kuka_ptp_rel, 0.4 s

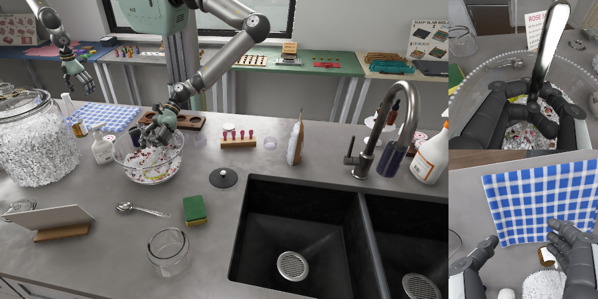R joints 100 51 -119 127 -69 -8 60, 398 -241 1057, 0 0 -100, -22 98 0, 78, tips 0 -50 145, 23 46 147, 0 46 147, -23 47 147. L joints 46 72 -93 112 21 -37 166, 592 351 1041, 87 -1 -50, -2 -100 -1, 0, tips 0 29 143, 23 24 115, 0 24 83, -23 23 115. Torso joints 931. Base. Camera 1113 936 1597, -69 -38 -62, -47 88 -3

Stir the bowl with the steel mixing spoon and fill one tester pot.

R: PTP_REL {A1 0.29, A2 0.00, A3 0.14, A4 0.21, A5 -0.25, A6 0.27, A7 0.25}
R: GRIP(78.4)
L: PTP_REL {A1 -0.11, A2 -10.96, A3 -1.37, A4 -1.27, A5 12.81, A6 -11.55, A7 -8.77}
SET_torso({t1 -2.2})
